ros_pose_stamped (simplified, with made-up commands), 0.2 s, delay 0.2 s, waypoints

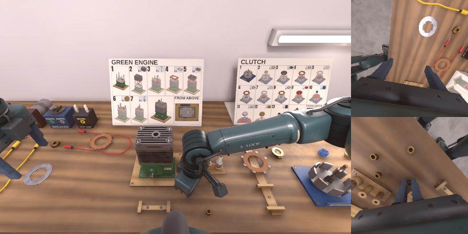R 342 -48 20, 0 0 -100, -81 59 0, 12. L 346 361 185, 0 0 -100, 100 -1 0, 84. Base. Head 0 40. Camera 115 0 506, 77 0 -64, 0 -100 0
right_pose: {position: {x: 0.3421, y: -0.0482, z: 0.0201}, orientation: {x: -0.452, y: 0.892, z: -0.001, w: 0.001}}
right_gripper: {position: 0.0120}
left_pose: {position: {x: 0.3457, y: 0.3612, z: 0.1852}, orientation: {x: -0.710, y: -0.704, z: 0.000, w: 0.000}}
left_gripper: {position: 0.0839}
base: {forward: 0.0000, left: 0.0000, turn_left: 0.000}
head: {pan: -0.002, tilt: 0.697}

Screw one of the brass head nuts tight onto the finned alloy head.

right_pose: {position: {x: 0.3447, y: -0.0450, z: 0.1028}, orientation: {x: -0.447, y: 0.894, z: -0.002, w: 0.001}}
right_gripper: {position: 0.0072}
left_pose: {position: {x: 0.3462, y: 0.3605, z: 0.1858}, orientation: {x: -0.708, y: -0.706, z: -0.002, w: 0.000}}
base: {forward: -0.0006, left: -0.0001, turn_left: 0.000}
head: {pan: -0.005, tilt: 0.696}
